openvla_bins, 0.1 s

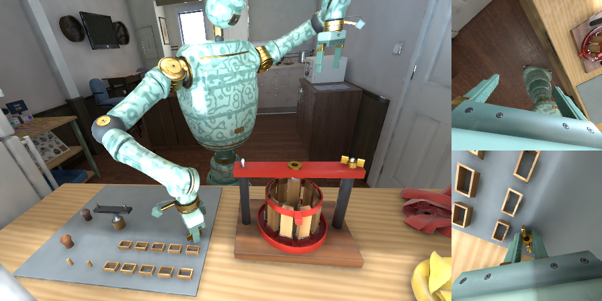R -98 267 636, 8 88 47, -50 -37 78, 21. L 395 -322 779, 9 88 46, -80 34 -49, 110. Base. Camera 543, -9 -88 -47

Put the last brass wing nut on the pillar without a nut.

128 128 127 128 128 128 0 128 128 128 128 128 128 255 128 128 128
